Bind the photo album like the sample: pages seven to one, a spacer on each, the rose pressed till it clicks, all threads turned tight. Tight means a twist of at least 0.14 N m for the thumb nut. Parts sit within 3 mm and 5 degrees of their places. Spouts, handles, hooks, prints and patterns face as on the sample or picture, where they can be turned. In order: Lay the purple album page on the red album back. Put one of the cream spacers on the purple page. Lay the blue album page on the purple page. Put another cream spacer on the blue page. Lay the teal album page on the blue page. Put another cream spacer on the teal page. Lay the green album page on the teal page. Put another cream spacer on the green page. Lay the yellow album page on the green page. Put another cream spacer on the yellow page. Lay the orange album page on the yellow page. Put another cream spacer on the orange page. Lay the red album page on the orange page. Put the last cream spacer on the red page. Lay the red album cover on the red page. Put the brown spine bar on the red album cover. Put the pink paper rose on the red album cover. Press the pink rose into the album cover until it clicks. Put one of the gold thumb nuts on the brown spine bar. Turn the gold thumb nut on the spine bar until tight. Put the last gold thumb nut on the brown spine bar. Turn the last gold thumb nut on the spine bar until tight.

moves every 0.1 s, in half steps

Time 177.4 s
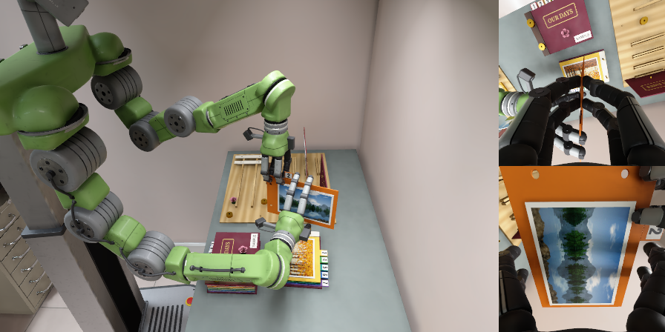C535 R530666438543500591501400500126t518414639i518587639m482587639r482414639e428671401 L512649445498600496542505590000t519506646i518493646m482494646r482506646e449615480

Rt500511508i500488508m500489508r500512508
R497498503499500502500t500511506i500487507m500488507r500512506
Rt500509503i500487504m500487504r500512504
Rt500501499i500495502m500494502r500505502
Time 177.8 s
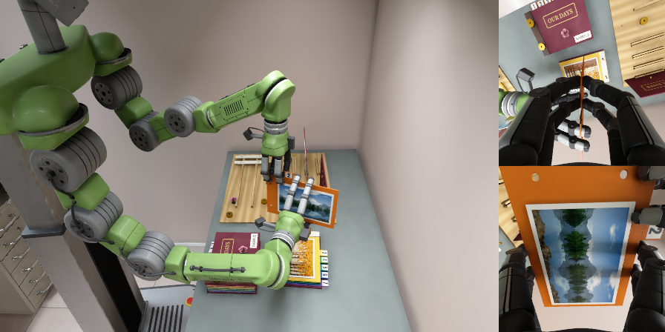C535 R529666438542501591503400500126t518423645i518577644m482577644r482423644e428671401 L512649445498600496542505591000t519506646i518493646m482494646r482506646e449615480

Rt500504501i500487505m500487505r500512505
Rt500510504i500479507m500479507r500522507
Rt500513505i500477507m500477507r500526508
hold
Rt500513504i500479506m500479506r500525507
Rr500524507 Lt500493497i500510495m500509496r500491496
Lt500499500i500501500m500501500r500499500
Lt500501500i500499500m500499500r500501500
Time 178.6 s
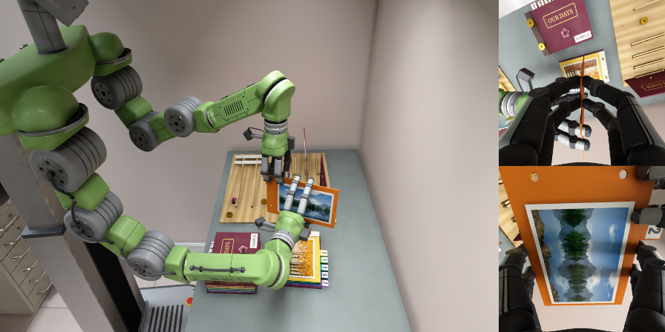C535 R529666438542501591503400500126t518423645i518576645m482576645r482423645e428671401 L512649445498600496542505591000t519506647i518492647m482493647r482508647e449615480

Lt500502500i500499500m500498500r500501500
Lt500502499i500499499m500498499r500502499
Lt500503499i500498499m500497499r500502499
Lt500509500i500491500m500492500r500509500
Lt500513500i500488500m500488500r500513500
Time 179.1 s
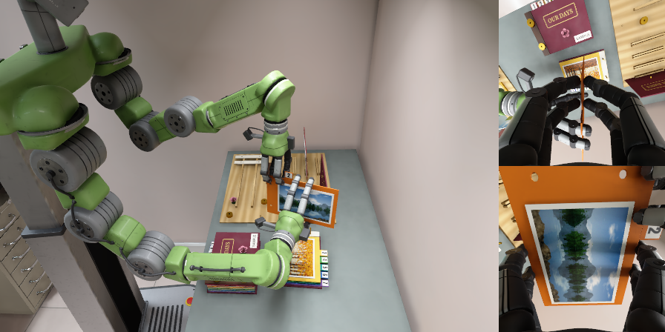C535 R529666438542501591503400500126t518423645i518576645m482576645r482423645e428671401 L512649445498600495542505590005t519511646i518489646m482490646r482511646e448615480

Lm500489501r500510501
Lt500506500
hold
Lr500501500
hold
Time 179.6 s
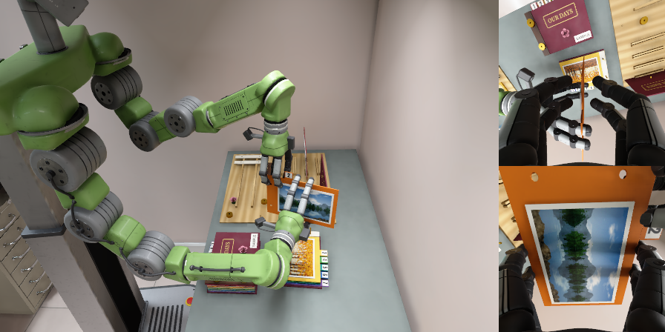C535 R529666438542501591503400500126t518423645i518576645m482576645r482423645e428671401 L512649445498600495542505590026t519522646i518479646m482479647r482521647e448615480

Rt500514504m500480506
R497502501
R497512501
R497524503
R497536503
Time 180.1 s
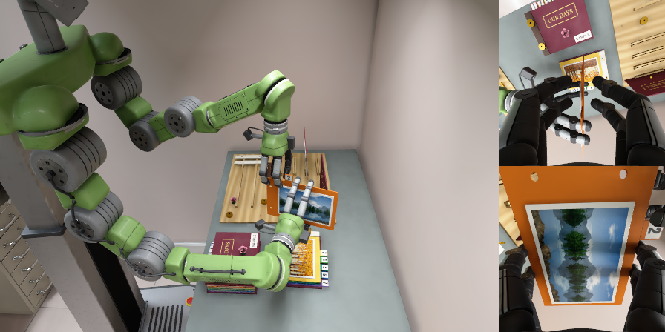C535 R529669438542501591503400500126t518424644i518576645m482576645r482423645e428672401 L512649445498600495542505590026t519522646i518479646m482479647r482522647e448615480

R497542503496504505500 L498500506
R492544504493508512500 L502500513
R489536507489512519500 L507500528
R487524508485518524500 L510500544
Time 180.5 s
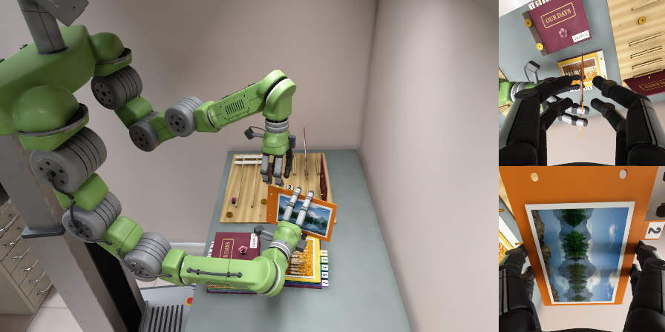C535 R529678438546509588511401504126t518424644i518576645m482576645r482423645e424674402 L513649447498600496542505591026t519522646i518479646m482479647r482522647e449615481

R485516507483520530500 L509506558500498500500
R484512509482522534500 L503514573
R486508510480524533500e472500513 L497522584502496501500
R486508510480524533500e481500512 L491532590502494501500
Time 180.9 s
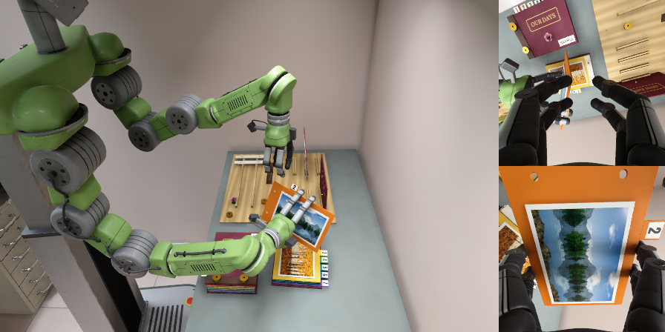C535 R526683440555533577536408513126t518424644i518576645m482576645r482423645e416674406 L514652462498600496540505591026t519522646i518479646m482479647r482522647e447617489

R487508508482522534500 L488538593503492499500
R485510507482522534500 L490538594503492499500
R485510507480524533500 L488538593502492501500
R487510508479524535500t500515505i500480506m500481506 L485540595502494501500
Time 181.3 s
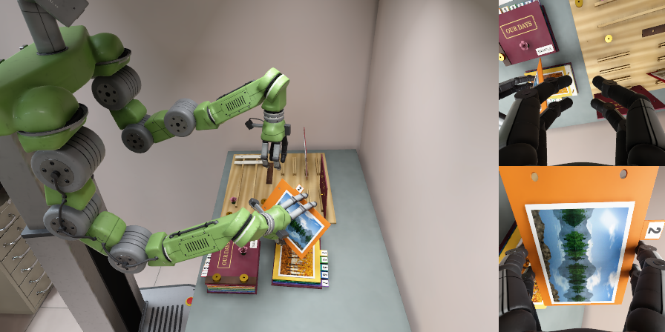C535 R523686441556557560561422517126t518424644i518576645m482576645r482423645e414672408 L512661483499600496535504594026t519522646i518479646m482479647r482522647e442625499

R486512510481524536500e512488508 L481540595502494501500e473526539
R487514508482524534500e525482513 L477538594502492501500e470526536
R487518508482522534500e531478515 L472536590503492499500e469530533
R486522510481522536500e534476517 L466536588503494499500e470538532
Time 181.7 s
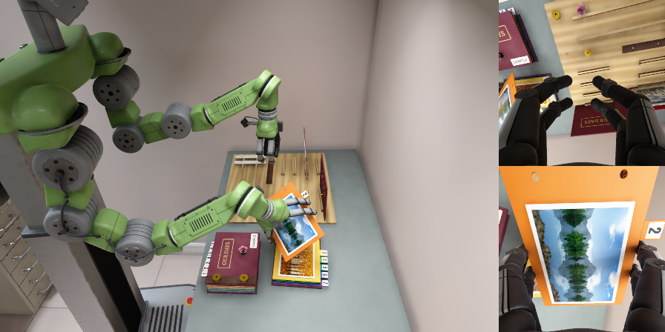C535 R520690442547578541582444514126t518424645i518576645m482576645r482423645e419668410 L508670504500600497530503595026t519522646i518479646m482479647r482522647e435632507

R486524510479524535500 L464538589502494501500
R486526510480524533500 L466538590502492501500
R486528510482522534500 L469538591502492501500
R487530508482522534500 L471538592502494501500
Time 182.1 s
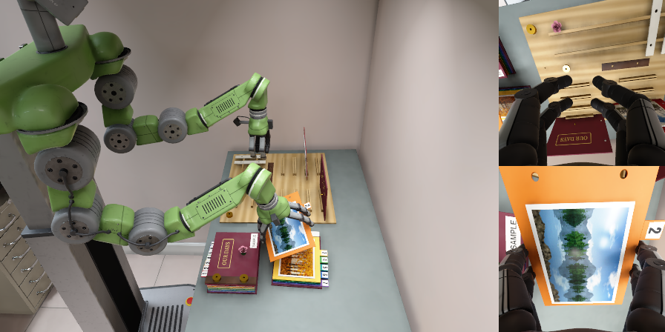C535 R517697444530593521595469505126t518424645i518576645m482577645r482423645e427663415 L501678524500600497525503597026t519522646i518479646m482479647r482522647e428639513

R487530508482524534500 L472538590502494501500
R487532508482522534500 L474538590502492501500
R487532506484520528500 L476538591503492499500
R490534505487516523500 L478538592503492499500
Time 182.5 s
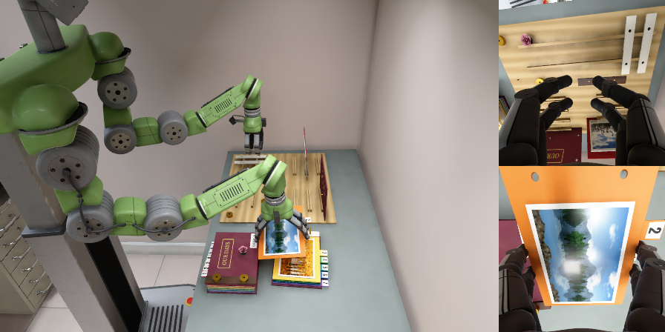C535 R514704445508600505599492491126t518424645i518576645m482577645r482424645e436656420 L496687544500600498520502598026t519522646i518479646m482479647r482522647e426645519

R492532504492510516500 L476538591503492499500
R496524501495506509500 L476538589503494499500
R496514499 L477542581504494501500
R498506499 L481550572504492501500
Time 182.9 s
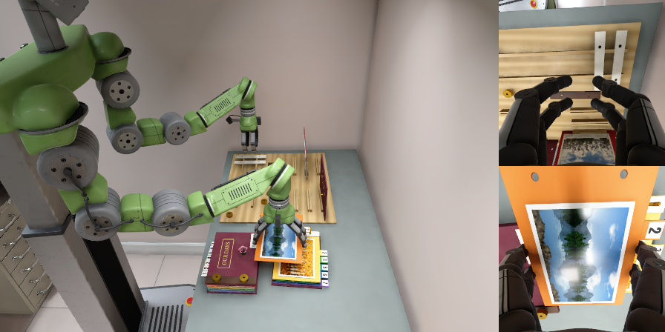C535 R513710445500600500599500486126t518424645i518576645m482577645r482424645e440655422 L491697564500600499514501599026t519522646i518479646m482479647r482522647e426649526

L486556552503492499500
L490556533503494499500
L495550515503496499500
L497536503
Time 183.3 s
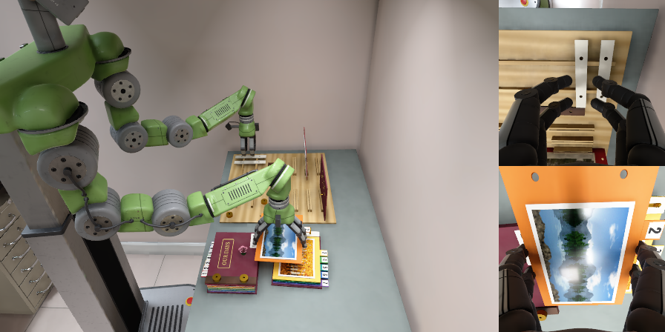C535 R513710445500600500599500486126t518424645i518576645m482577645r482424645e440655422 L489709573500600499510501600026t519522646i518479646m482479647r482522647e426655529

Rt500516505m500482506r500524507 L498520499503498499500
L499506497
hold
hold
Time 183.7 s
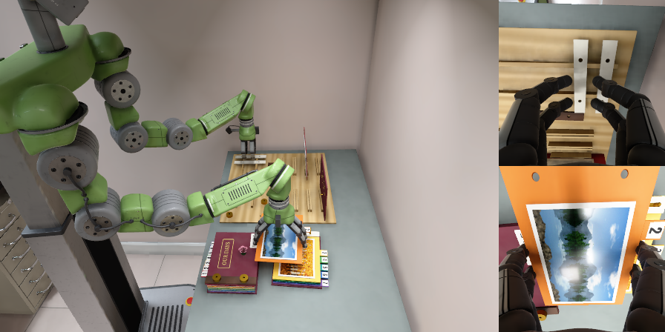C535 R513710445500600500599500486126t518425645i518577645m482577645r482424646e439655422 L489712573500600500509500600026t519522646i518479646m482479647r482522647e425656529

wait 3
R498498495 L498498495
hold
R499498496 L499498496
R499498497
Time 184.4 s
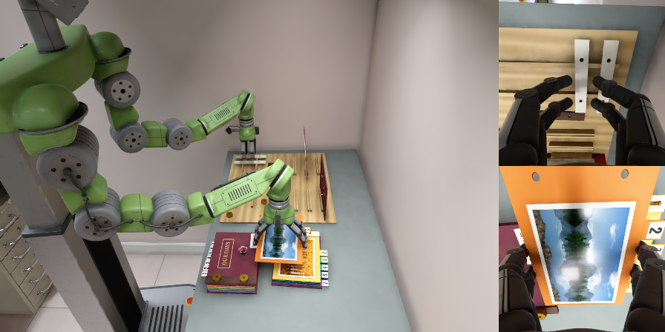C535 R513710445500600500599500486126t518425645i518577645m482577645r482424646e439655422 L489712572500600500509500600026t519522646i518479646m482479647r482522647e425656529

hold
hold
R506498494
R518498485
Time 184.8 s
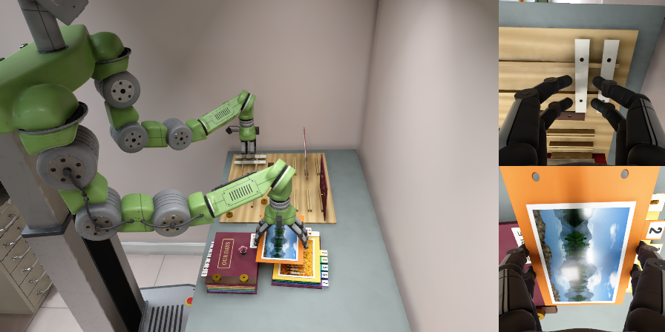C535 R514710444500600500599500486126t518425645i518577645m482577645r482424646e440655422 L489712572500600500509500600026t519522646i518479646m482479647r482522647e425656529

R532500477497500501500m500480506r500522506
R542504473
R542506471498500499500
R535506474498500499500
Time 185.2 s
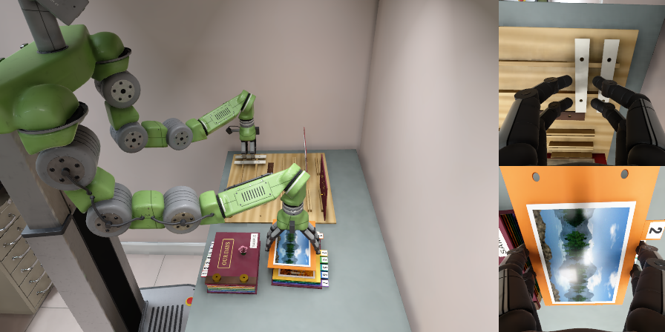C535 R523712438499600498599501486126t518425645i518577645m482577645r482424645e448652421 L489712572500600500509500600026t519522646i518479646m482479647r482522647e425656529

R521504482 L496502499
R510504491 L496508499
R501506496 L497514497
R498506499 L497520497
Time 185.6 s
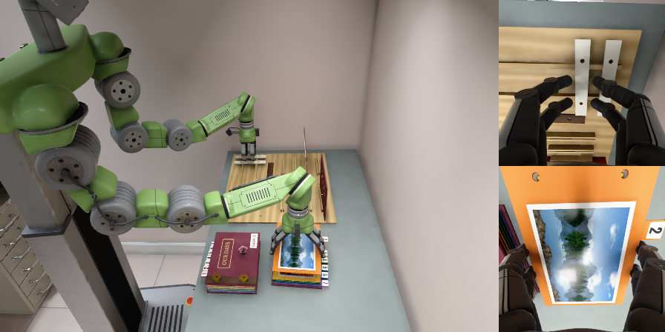C535 R526713437499600498599501486126t518425645i518577645m482577645r482424645e451652421 L489715572500600500509500600026t519522646i518479646m482479647r482522647e425657529

R498506499 L497522497
R498508499 L498520499
R498510499 L498516499
R498512499 L499508497
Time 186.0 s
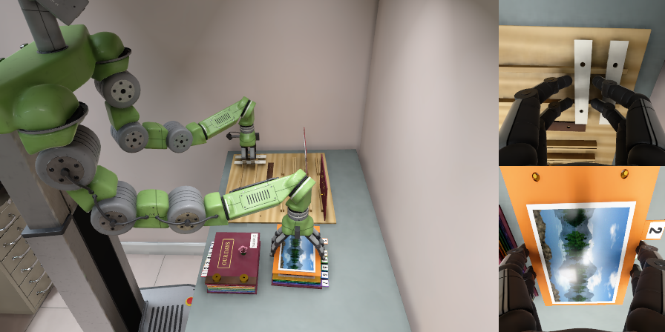C535 R526716437499600498599500486126t518425645i518577645m482577645r482424645e451652421 L489719572500600500509500600026t519522646i518479646m482479647r482522647e425659528

R499514497 L499502497
R497514497
R496508499
R498502499
